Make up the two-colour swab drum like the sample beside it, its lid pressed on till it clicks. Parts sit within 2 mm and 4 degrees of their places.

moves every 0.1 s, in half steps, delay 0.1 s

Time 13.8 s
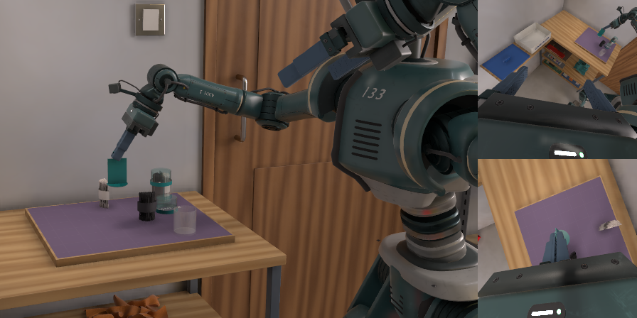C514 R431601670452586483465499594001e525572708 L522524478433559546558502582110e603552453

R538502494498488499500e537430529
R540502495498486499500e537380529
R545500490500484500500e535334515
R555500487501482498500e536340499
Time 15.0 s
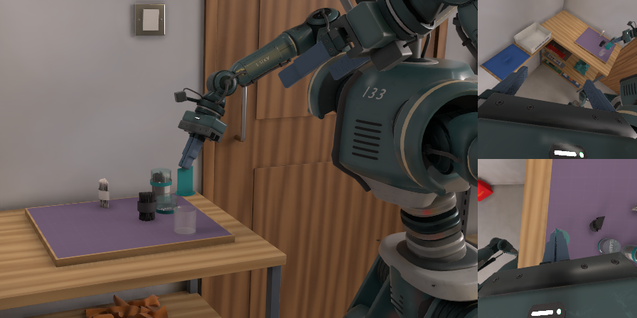C514 R470606665464586465431500572001e551524711 L522524478433559546558502582110e603552453

R500516500
R500508500
hold
hold
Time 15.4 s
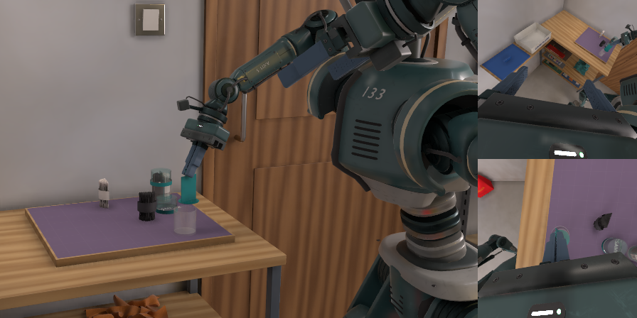C514 R471609665464587465430500571001e550525711 L522524478433559546558502582110e603552453

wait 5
R498502499
R497504496
R494506495
R494506495
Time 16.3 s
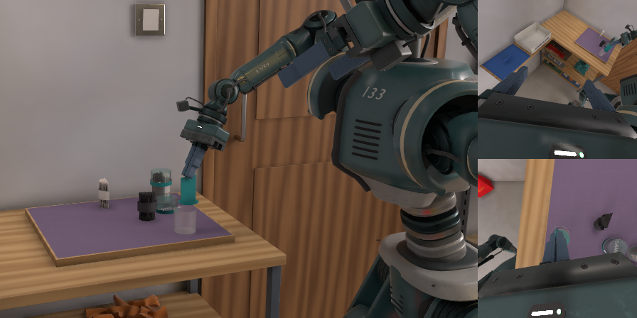C514 R470609664464587465430500571001e549525711 L522524478433559546558502582110e603552453

R494508495499500502500
R495508493
R496508494
R497510496
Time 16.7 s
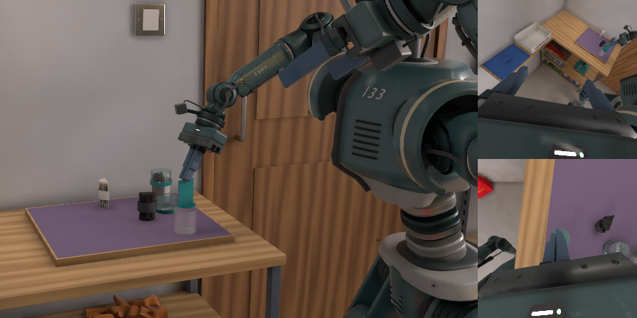C514 R469611663464586465430500571001e547527711 L522524478433559546558502582110e603552453

R500510500
R500512500
R500512500
R500512500
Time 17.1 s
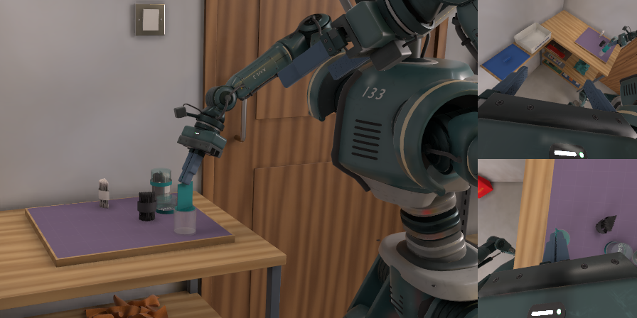C514 R469613663464586465430500571001e546528712 L522524478433559546558502582110e603552453

R500510500
R500510500
R500510500
R500512500
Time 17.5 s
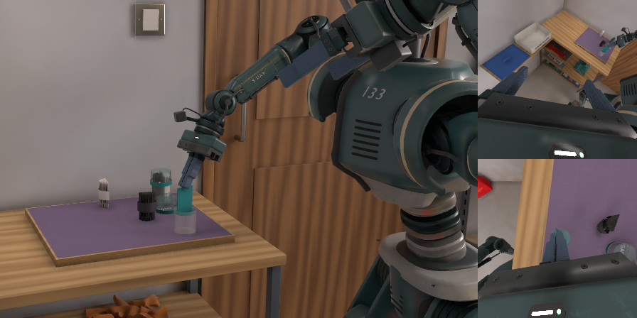C514 R468615663464586465430500571001e545529712 L522524478433559546558502582110e603552453

R500512500
R500510500
R500510500
R500512500
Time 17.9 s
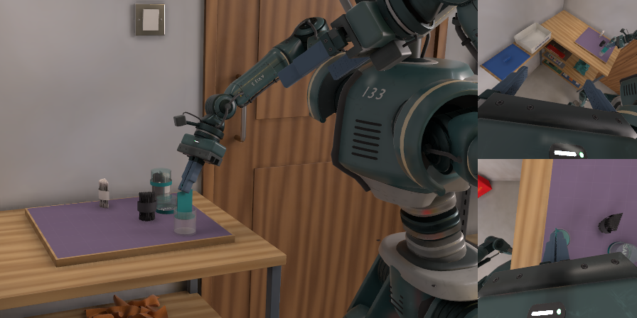C514 R468618663464586465430500571001e544530712 L522524478433559546558502582110e603552453

R500512500
R501510503
R502510501
R500512500
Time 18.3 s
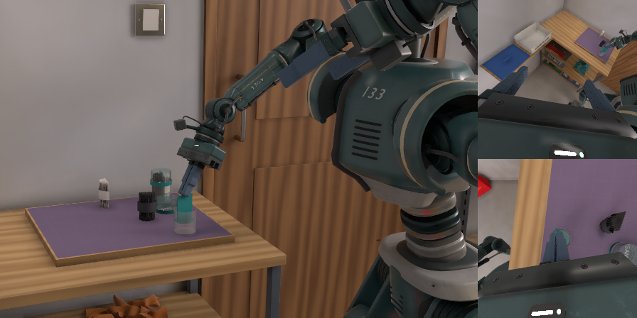C514 R469620663464586465430500571001e543531712 L522524478433559546558502582110e603552453

R498512499
R498510499
R500510500
R500510500
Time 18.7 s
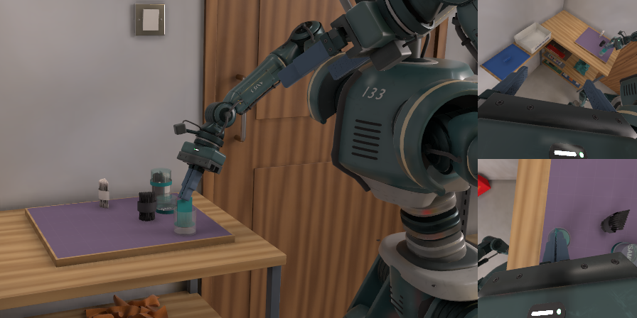C514 R468623663464586465430500571001e542532712 L522524478433559546558502582110e603552453

R500512500
R500510500
R500510500
R500508500
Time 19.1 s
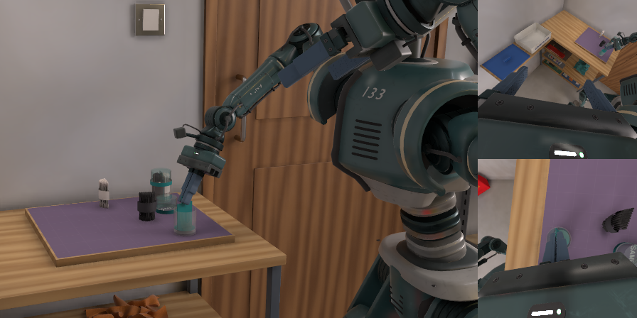C514 R468625663464586465430500571001e541534713 L522524478433559546558502582110e603552453

R500506500
hold
hold
hold
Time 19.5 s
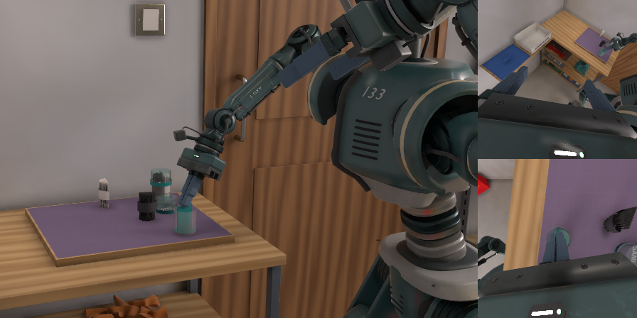C514 R469626663464586465430500571001e541534713 L522524478433559546558502582110e603552453

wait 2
R500502500
R502504501500500500519
hold
R500502500
hold
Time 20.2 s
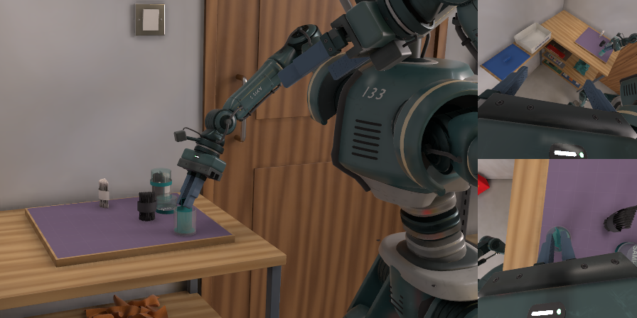C514 R469626663464586465430500571020e541534713 L522524478433559546558502582110e603552453

hold
hold
R500474500
R496446503500500500540
R475432519500504500540
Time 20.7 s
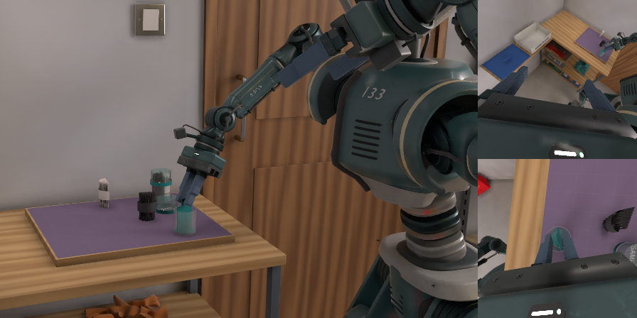C514 R468621663464586465430500571023e543531712 L522524478433559546558502582110e603552453

R451440537500508500540
R429464555500512500536
R415488566500514500500
R411502570500516500500
